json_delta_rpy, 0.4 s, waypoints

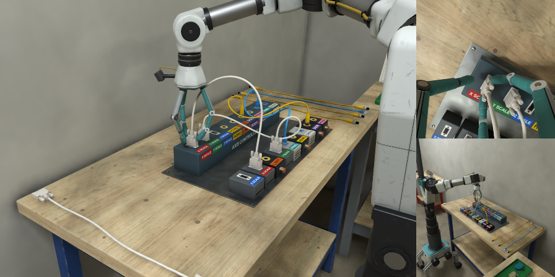R 572 -148 106, 0 0 -100, -1 -100 0, 35, tips 0 -30 200, 20 6 199, -20 6 200. Base. Camera -22 609 532, 53 -74 -41, -82 -58 0

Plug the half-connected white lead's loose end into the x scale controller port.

{"arm": {"position": {"x": 0.3, "y": -0.1, "z": -5.6}, "rotation": {"roll": 0.1, "pitch": 0.1, "yaw": 0.0}, "grip": 0.23, "thumb": {"thumb_x": 0.0, "thumb_y": -3.2, "thumb_z": 0.0}, "index": {"index_x": 1.9, "index_y": 1.9, "index_z": 0.2}, "middle": {"middle_x": -1.4, "middle_y": 0.8, "middle_z": 0.1}}, "base": {"forward": 0.1, "left": -0.1, "turn_left": 0.0}}
